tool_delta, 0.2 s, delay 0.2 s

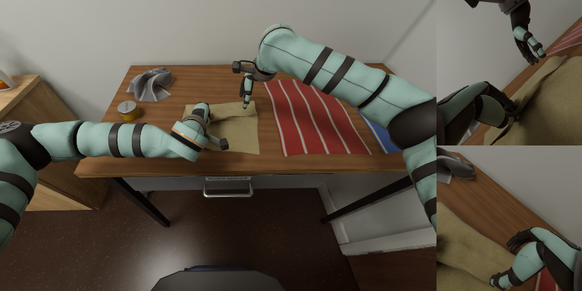R 83 355 442, -17 97 -17, 0 17 98, 57, tips 12 5 105, 18 74 105, 3 74 105. L -36 390 384, 10 88 47, 0 47 -88, 0, tips 13 -32 105, 18 -45 106, 3 -44 105. Base. Head 0 39. Camera 525, 0 81 59, 100 0 0

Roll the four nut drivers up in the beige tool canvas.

R500500500500500500501t500500500i500500500m500500500 L499499494499501499514t500506500i500493499m500491500 B500500500
